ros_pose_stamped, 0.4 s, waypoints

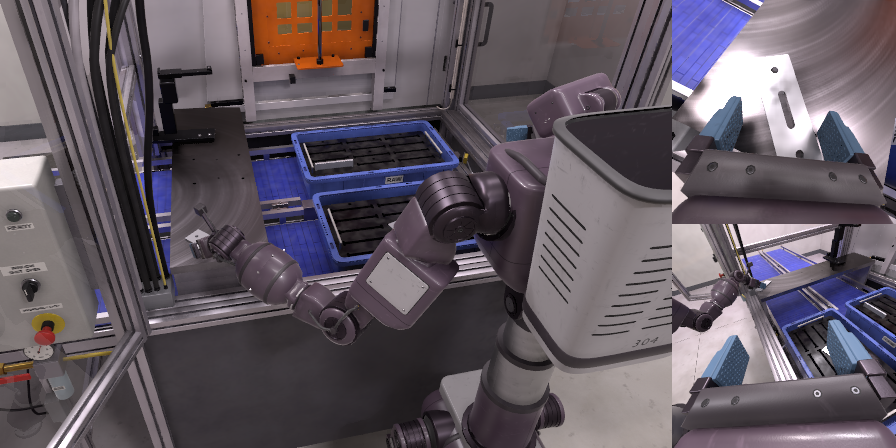R 413 -95 1253, 35 92 -17, 94 -35 5, 94. L 508 691 986, 76 26 -59, 33 -95 1, 90. Camera -674 629 1922, 77 -19 -60, -22 -97 1
right_pose: {position: {x: 0.4131, y: -0.0946, z: 1.2533}, orientation: {x: -0.618, y: -0.450, z: -0.540, w: 0.352}}
right_gripper: {position: 0.0940}
left_pose: {position: {x: 0.5081, y: 0.6908, z: 0.9855}, orientation: {x: -0.879, y: -0.150, z: -0.447, w: 0.070}}
left_gripper: {position: 0.0900}

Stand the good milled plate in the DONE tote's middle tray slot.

right_pose: {position: {x: 0.4130, y: -0.0943, z: 1.2533}, orientation: {x: -0.618, y: -0.450, z: -0.540, w: 0.352}}
left_pose: {position: {x: 0.4907, y: 0.7077, z: 0.9840}, orientation: {x: -0.879, y: -0.150, z: -0.447, w: 0.070}}
